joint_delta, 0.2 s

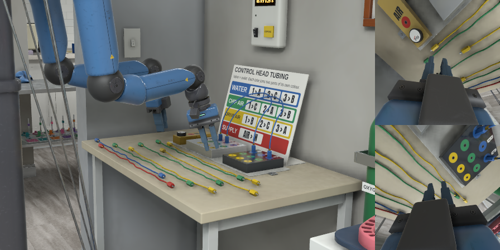R joints -14 1 95 -9 -82 -43, 492 -144 79, 26 -9 -96, 80 -53 27, 20. L joints -6 1 95 -6 -84 -46, 490 193 78, 23 8 -97, -77 -60 -23, 20. Torso joints 777. Base. Camera -380 -1514 466, 49 85 -20, 87 -50 1

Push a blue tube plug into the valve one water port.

R453490510443448485500 L498485516448455449500 B500500500
